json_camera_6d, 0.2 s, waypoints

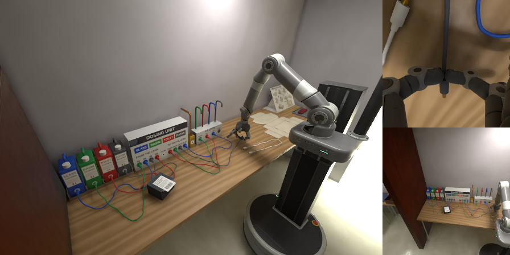R 426 98 1480, 0 82 57, -82 -32 47, 1, tips 0 -16 157, 30 105 172, 0 8 159, -30 102 173. Base. Camera 841, -1 -88 -48
{"arm": {"position": [0.426, 0.098, 1.480], "rotation": [-0.569, 0.469, -0.675, -0.822, -0.322, 0.469], "gripper": 0.001, "thumb": [0.000, -0.016, 0.157], "index": [0.030, 0.105, 0.172], "middle": [0.000, 0.008, 0.159], "ring": [-0.030, 0.102, 0.173]}, "base": [0.000, 0.000, 0.000]}

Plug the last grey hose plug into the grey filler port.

{"arm": {"position": [0.423, 0.072, 1.459], "rotation": [-0.486, 0.495, -0.720, -0.874, -0.292, 0.389], "gripper": 0.000, "thumb": [0.000, -0.007, 0.152], "index": [0.030, 0.105, 0.172], "middle": [0.000, -0.004, 0.152], "ring": [-0.030, 0.095, 0.176]}, "base": [0.000, 0.000, 0.000]}
